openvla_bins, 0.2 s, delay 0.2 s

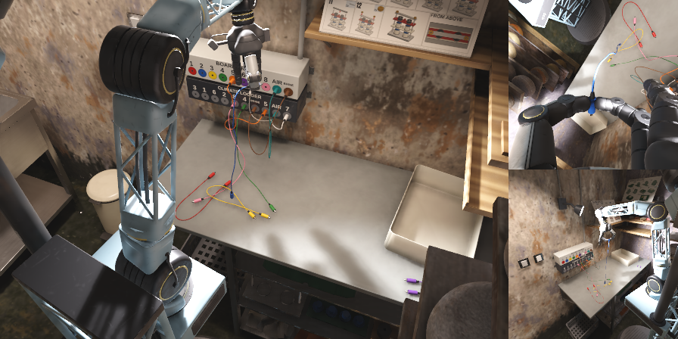R -4 -234 1172, 14 85 50, -15 -48 86, 5, tips 0 -17 156, 30 95 176, 0 11 160, -30 94 177. Base. Camera 1239, -2 -70 -72

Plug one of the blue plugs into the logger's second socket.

116 129 130 103 114 93 0 128 128 128 128 128 128 128 128 128 128 128 128 128 128 128
